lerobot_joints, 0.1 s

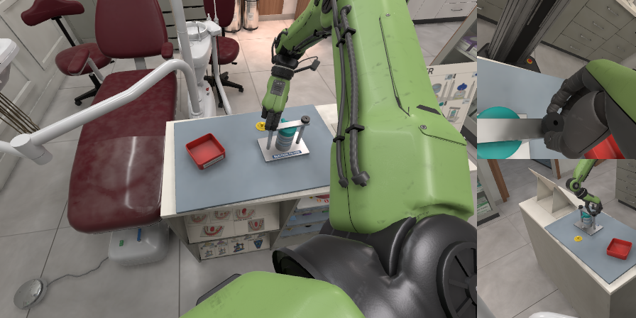R joints -64 143 65 79 20, 476 -384 154, 7 3 -100, -64 77 -2, 18, tips 14 32 123, 24 66 125, 5 64 124, -10 44 55. Torso joints 685. Base. Camera 114 -37 631, 50 -30 -81, -52 -86 0
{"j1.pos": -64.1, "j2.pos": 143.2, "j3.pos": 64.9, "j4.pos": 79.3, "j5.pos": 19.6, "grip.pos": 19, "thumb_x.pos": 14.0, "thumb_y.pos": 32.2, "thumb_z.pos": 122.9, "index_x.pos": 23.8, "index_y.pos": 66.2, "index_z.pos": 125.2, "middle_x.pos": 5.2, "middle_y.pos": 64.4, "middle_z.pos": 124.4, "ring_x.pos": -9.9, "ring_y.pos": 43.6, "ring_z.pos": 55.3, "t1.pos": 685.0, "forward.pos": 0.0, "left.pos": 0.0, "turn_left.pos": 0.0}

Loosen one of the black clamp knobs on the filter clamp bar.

{"j1.pos": -63.9, "j2.pos": 143.0, "j3.pos": 64.9, "j4.pos": 79.3, "j5.pos": 20.1, "grip.pos": 5, "thumb_x.pos": 14.5, "thumb_y.pos": 34.1, "thumb_z.pos": 122.4, "index_x.pos": 23.4, "index_y.pos": 65.2, "index_z.pos": 124.7, "middle_x.pos": 5.3, "middle_y.pos": 63.9, "middle_z.pos": 123.9, "ring_x.pos": -9.9, "ring_y.pos": 42.6, "ring_z.pos": 55.4, "t1.pos": 685.1, "forward.pos": 0.0, "left.pos": 0.0, "turn_left.pos": 0.0}
